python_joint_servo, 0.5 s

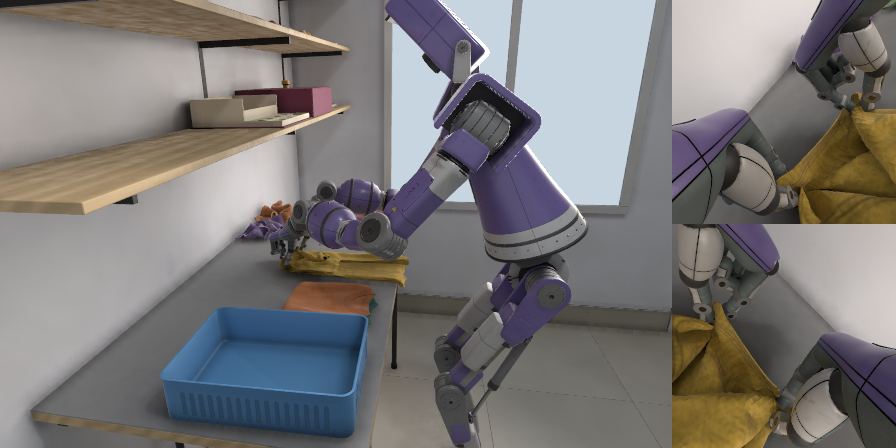R joints 47 9 -12 81 -160 65 170, 584 -139 24, 1 0 -100, 94 35 1, 0, tips 16 38 123, 16 54 124, 7 45 63, -10 43 56. L joints 60 11 -49 76 20 -53 19, 592 -14 35, 11 -2 -99, -88 46 -11, 0, tips 14 -37 126, 17 -52 126, 6 -45 62, -10 -43 55. Torso joints 453. Base. Camera 160 1167 569, 21 -93 -32, -98 -21 -3
right.servo_j([0.812, 0.163, -0.214, 1.419, -2.793, 1.132, 2.959])
right.gripper.move(0.000)
right.move_thumb(0.016, 0.038, 0.123)
right.move_index(0.016, 0.054, 0.124)
right.move_middle(0.007, 0.045, 0.063)
right.move_ring(-0.010, 0.043, 0.056)
left.servo_j([1.053, 0.198, -0.853, 1.319, 0.341, -0.924, 0.324])
left.gripper.move(0.000)
left.move_thumb(0.014, -0.037, 0.126)
left.move_index(0.017, -0.052, 0.126)
left.move_middle(0.006, -0.045, 0.062)
left.move_ring(-0.010, -0.043, 0.055)
torso.move(0.453)
base.move(0.000, 0.000, 0.000)

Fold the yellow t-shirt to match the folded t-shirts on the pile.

right.servo_j([0.757, 0.215, -0.186, 1.555, -2.667, 1.114, 2.866])
right.move_thumb(0.017, 0.052, 0.118)
right.move_index(0.018, 0.041, 0.118)
right.move_ring(-0.010, 0.042, 0.056)
left.servo_j([1.034, 0.231, -0.829, 1.420, 0.355, -0.964, 0.345])
left.move_thumb(0.017, -0.061, 0.116)
left.move_index(0.021, -0.029, 0.115)
